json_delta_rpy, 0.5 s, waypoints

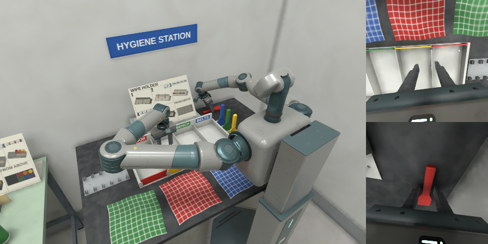R 771 -251 10, -3 -42 -91, 100 -6 -1, 43. L 426 342 152, 0 0 -100, 0 100 0, 52. Base. Camera -369 683 982, 69 -40 -60, -53 -85 -4

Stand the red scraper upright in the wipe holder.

{"right": {"position": {"x": -0.3, "y": -0.2, "z": -0.1}, "rotation": {"roll": -0.1, "pitch": 0.0, "yaw": 0.0}, "grip": 0.00}, "left": {"rotation": {"roll": 0.1, "pitch": 0.0, "yaw": 0.0}}, "base": {"forward": -0.2, "left": 0.2, "turn_left": 0.0}}
